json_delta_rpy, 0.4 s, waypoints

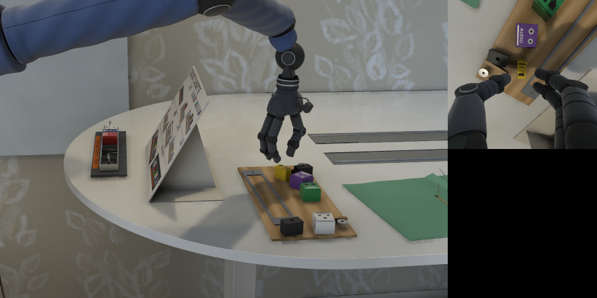R 915 -192 1136, -4 -1 -100, -96 -27 4, 45, tips 0 -34 176, 15 33 178, -15 33 178. Base. Camera 26 -1664 1728, 41 85 -32, 90 -43 2

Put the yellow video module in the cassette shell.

{"arm": {"position": {"x": 0.0, "y": 0.0, "z": -16.0}, "grip": 0.16, "thumb": {"thumb_x": 0.0, "thumb_y": 14.5, "thumb_z": -3.5}, "index": {"index_x": 0.0, "index_y": -12.2, "index_z": -2.5}, "middle": {"middle_x": 0.0, "middle_y": -12.0, "middle_z": -2.5}}, "base": {"forward": -0.1, "left": 0.0, "turn_left": 0.0}}
